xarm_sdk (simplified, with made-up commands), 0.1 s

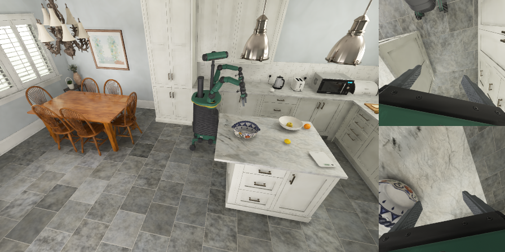R 520 -467 289, 27 -9 -96, 28 96 -1, 102. L 504 166 294, 25 -12 -96, 43 90 0, 102. Base. Camera 232 -2623 1355, -17 80 -57, 98 21 -1
right.set_servo_cartesian([520.0, -466.7, 288.6, -179.5, 16.6, 164.0])
right.set_gripper_position(792)
left.set_servo_cartesian([503.7, 165.6, 293.7, 179.9, 15.9, 154.6])
left.set_gripper_position(791)
base.move(0.0, 0.0, 0.0)

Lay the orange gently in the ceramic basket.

right.set_servo_cartesian([521.5, -466.7, 287.9, -179.4, 16.5, 164.0])
left.set_servo_cartesian([505.2, 165.5, 293.0, 180.0, 15.8, 154.6])
base.move(29.2, 0.0, 0.0)
